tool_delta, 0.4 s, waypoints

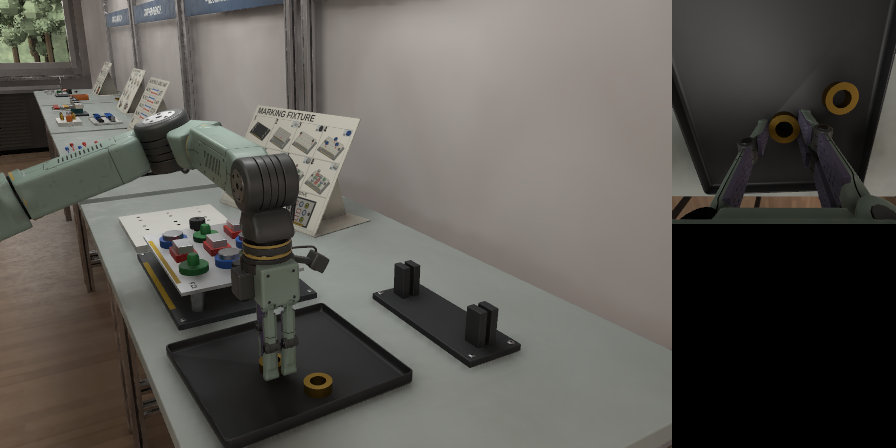R -89 415 683, 0 100 0, 48 0 -88, 36. Base. Camera 1305, 0 31 95, 100 0 0

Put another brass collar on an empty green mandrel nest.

R502485424500500500490 B500500500
